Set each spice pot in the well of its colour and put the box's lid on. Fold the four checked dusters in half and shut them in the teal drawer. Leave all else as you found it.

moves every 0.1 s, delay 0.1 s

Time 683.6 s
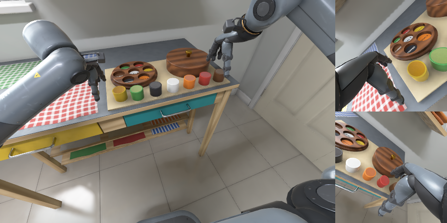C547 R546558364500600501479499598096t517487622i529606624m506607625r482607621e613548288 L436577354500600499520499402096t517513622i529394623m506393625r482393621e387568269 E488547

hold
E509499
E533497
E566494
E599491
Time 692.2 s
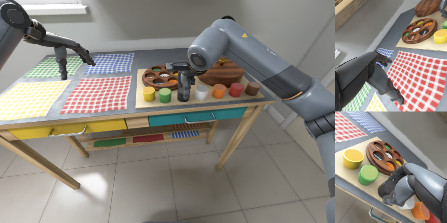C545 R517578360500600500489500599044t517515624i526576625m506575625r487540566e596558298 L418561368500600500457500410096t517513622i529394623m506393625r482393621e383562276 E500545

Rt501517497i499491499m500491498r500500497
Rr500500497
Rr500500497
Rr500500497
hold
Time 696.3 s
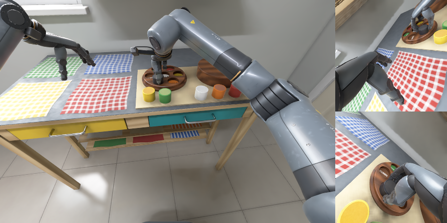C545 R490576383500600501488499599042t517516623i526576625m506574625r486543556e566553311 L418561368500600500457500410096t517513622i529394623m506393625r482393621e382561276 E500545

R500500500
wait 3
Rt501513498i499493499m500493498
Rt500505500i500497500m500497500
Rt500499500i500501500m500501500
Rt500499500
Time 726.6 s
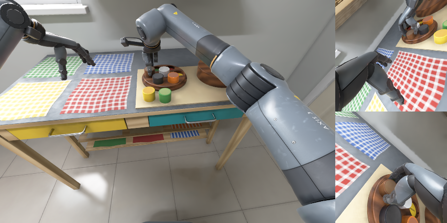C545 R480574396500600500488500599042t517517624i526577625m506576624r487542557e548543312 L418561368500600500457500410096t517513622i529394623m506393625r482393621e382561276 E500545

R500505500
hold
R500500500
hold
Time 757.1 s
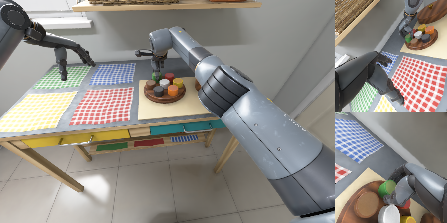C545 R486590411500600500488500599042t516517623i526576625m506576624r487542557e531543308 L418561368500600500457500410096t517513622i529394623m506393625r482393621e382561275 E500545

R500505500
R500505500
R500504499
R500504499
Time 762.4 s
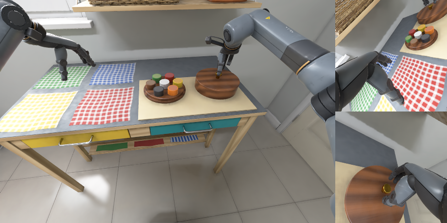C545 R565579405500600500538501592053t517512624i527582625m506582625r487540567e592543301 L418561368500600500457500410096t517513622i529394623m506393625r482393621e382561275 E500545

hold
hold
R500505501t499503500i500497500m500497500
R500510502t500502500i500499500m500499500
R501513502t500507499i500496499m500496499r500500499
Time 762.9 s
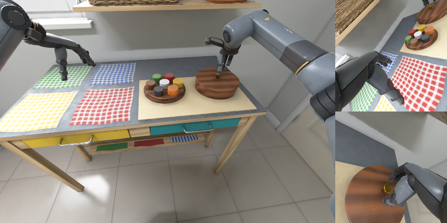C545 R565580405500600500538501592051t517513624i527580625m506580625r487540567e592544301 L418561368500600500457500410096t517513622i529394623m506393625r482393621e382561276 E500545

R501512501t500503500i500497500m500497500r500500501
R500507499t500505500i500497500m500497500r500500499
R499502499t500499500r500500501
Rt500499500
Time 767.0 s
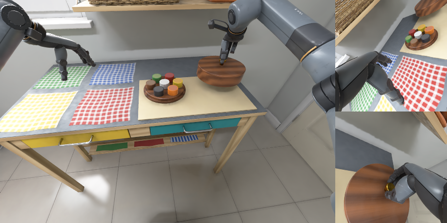C545 R565566405500600500538501592022t517529623i525567625m506567624r486543556e589538302 L418561368500600500457500410096t517513622i529394623m506393625r482393621e382561275 E500545

hold
R500498499
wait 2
R493498498
R485498497
R477498497
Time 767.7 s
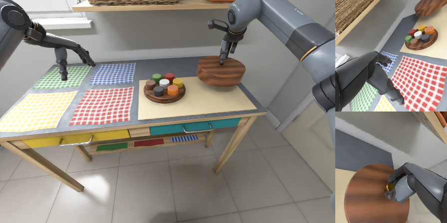C545 R564566405499600500538501592022t517529623i525567625m506567624r486543556e589538302 L418561368500600500457500410096t517513622i529394623m506393625r482393621e382561275 E500545

R473498496
R472498496
R471498496
R470498496
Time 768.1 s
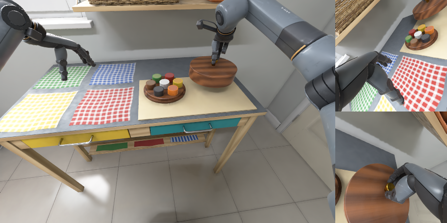C545 R553566404500600500538501592022t517529623i525567625m506567624r486543556e585537304 L418561368500600500457500410096t517513622i529394623m506393625r482393621e382561275 E500545

R469498496
R469498496
R469498496
R469498495t504526490m500488495e483501506
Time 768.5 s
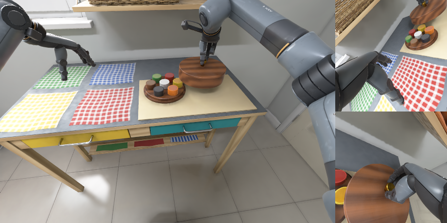C545 R540566403500600500538501592022t517529623i525567625m506567624r486543556e579536306 L418561368500600500457500410096t517513622i529394623m506393625r482393621e382561275 E500545

R470498495
R470498496
R470498496
R470498496501500500500
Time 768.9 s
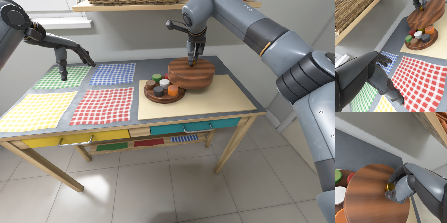C545 R526566401500600499538501592022t517529623i525567625m506567624r486543556e571536309 L418561368500600500457500410096t517513622i529394623m506393625r482393621e382561275 E500545

R470498496
R469498496
R469498496
R470498496
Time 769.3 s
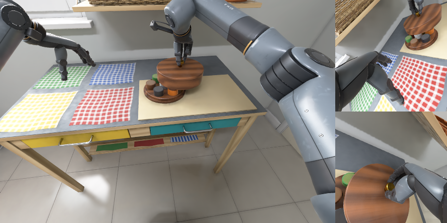C545 R513566400499600500538500592022t517529623i525567625m506567624r486543556e562535310 L418561368500600500457500410096t517513622i529394623m506393625r482393621e382561275 E500545

R470499496
R472502496
R476505496
R486513497
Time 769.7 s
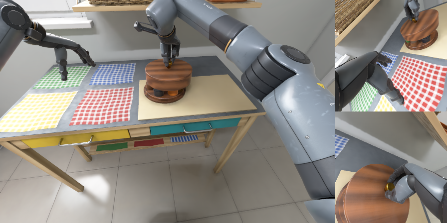C545 R500567398500600500538500592022t517529623i525567625m506567624r486543556e552534311 L418561368500600500457500410096t517513622i529394623m506393625r482393621e382561275 E500545

R495519499
R500518500
R501512499
R500505499
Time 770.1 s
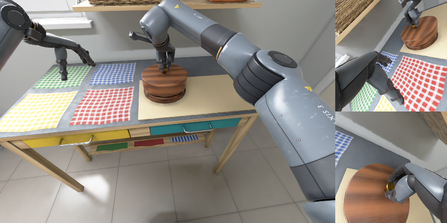C545 R496574398500600500538500592022t517529623i525567625m506567624r486543556e550537311 L418561368500600500457500410096t517513622i529394623m506393625r482393621e382561275 E500545

hold
hold
R500499499
R501500498501500500500
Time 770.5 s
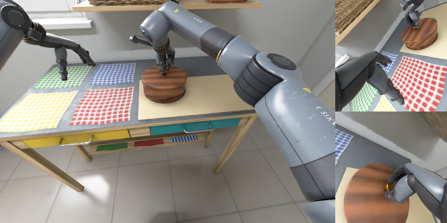C545 R496576398500600500538500592022t517529623i525567625m506567624r486543556e550538311 L418561368500600500457500410096t517513622i529394623m506393625r482393621e382561275 E500545

R502502498501500501500
R501503498
R500503499
R500504499
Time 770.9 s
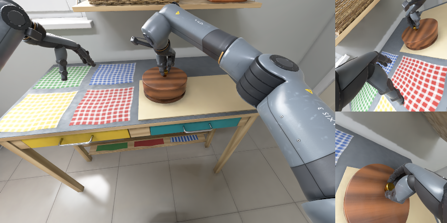C545 R496577397499600501538500592022t517529623i525567625m506567624r486543556e552538312 L418561368500600500457500410096t517513622i529394623m506393625r482393621e382561275 E500545

R500504500
R501504500
R500504499
R500503499t504525491i499485495
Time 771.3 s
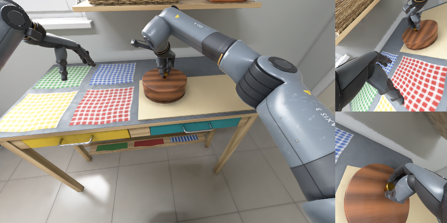C545 R497580398499600501538500592022t517529623i525567625m506567624r486543556e552540312 L418561368500600500457500410096t517513622i529394623m506393625r482393621e382561275 E500545

R500503499
R500503499
R501503500
hold
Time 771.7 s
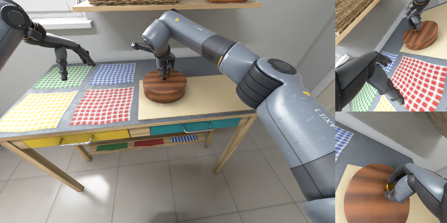C545 R496581397499600501538500592022t517529623i525567625m506567624r486543556e553540312 L418561368500600500457500410096t517513622i529394623m506393625r482393621e382561275 E500545

R500503500
hold
hold
R500499500
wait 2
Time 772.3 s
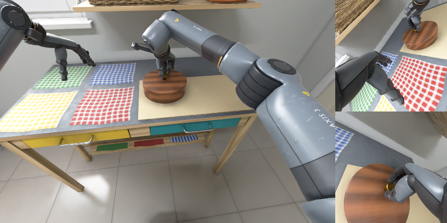C545 R496581398499600501538500592022t517529623i525567624m506567624r486543556e552540312 L418561368500600500457500410096t517513622i529394623m506393625r482393621e382561276 E500545

hold
R500499500
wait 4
Rt501513496i499492498m500494498
Rt501500500i500499500m500499500
Rt500499500i500501500m500501500
R500500499t500499500i500502500m500502500
Rt500499500i500502500m500502500
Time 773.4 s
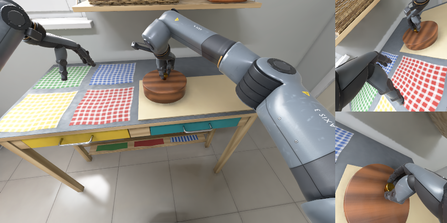C545 R496581398499600501538500592026t517526623i525569625m506568624r486543556e552540312 L418561368500600500457500410096t517513622i529394623m506393625r482393621e382561275 E500545

Rt500498500i500503500m500503500
Rt500491500i501508500m500509500r500499504
Rt500492500i501506500m500508500r500499505
Ri500503500m500504500r500499505
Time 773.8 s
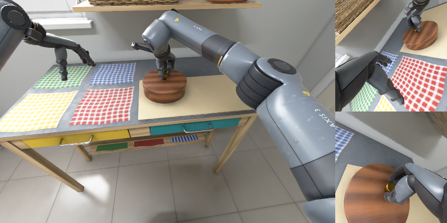C545 R496581397499600501538500592037t517521623i526575625m506574624r487542558e553540312 L418561368500600500457500410096t517513622i529394623m506393625r482393621e382561275 E500545

Rt499498500r500499505
Rr500499505
Rm500499500r500499504
hold
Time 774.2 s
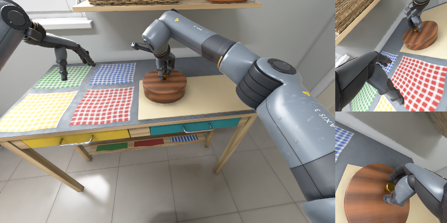C545 R496581397499600501538500592042t517518623i526576625m506576624r487540565e553540312 L418561368500600500457500410096t517513622i529394623m506393625r482393621e382561275 E500545

Rr500500501
hold
R500496500
R500491500
R503484498501500500500
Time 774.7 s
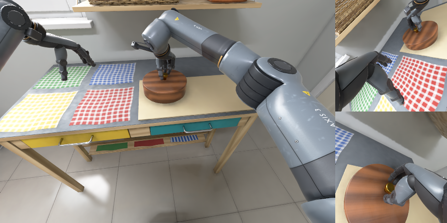C545 R496580397499600501538500592042t517518623i526576625m506576624r487540566e552540312 L418561368500600500457500410096t517513622i529394623m506393625r482393621e382561275 E500545

R507477495502498499500
R513479489503496499500
R521487482504494498500
R527494478505492498500
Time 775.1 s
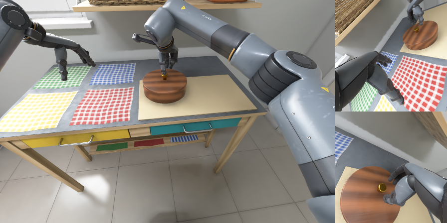C545 R501572394500600505534495594042t517518623i526576625m506576624r487540566e559537311 L418561368500600500457500410096t517513622i529394623m506393625r482393621e383561275 E500545

R528497477505492498500
R523497480504493498500
R516498486503495498500
R509499492501497498500
